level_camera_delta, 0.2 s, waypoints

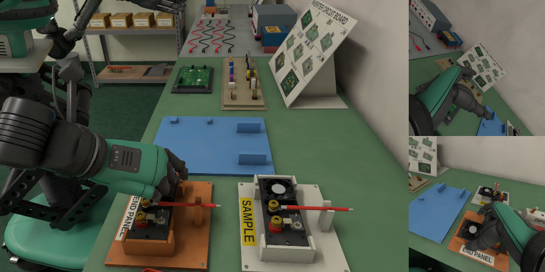R -92 321 363, 2 85 53, 100 1 -6, 54, tips 15 0 124, 15 95 125, 6 43 74, -10 40 66, -21 39 59. L -114 131 941, 64 21 -74, -73 -13 -67, 96, tips 15 12 123, 21 -106 124, 4 -106 125, -13 -107 122, -28 -104 102. Camera 399, -1 56 83, 100 3 0

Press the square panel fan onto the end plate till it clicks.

R490470470500501499517t500488499i500511499m500500500r500500499l500500500 L500500500
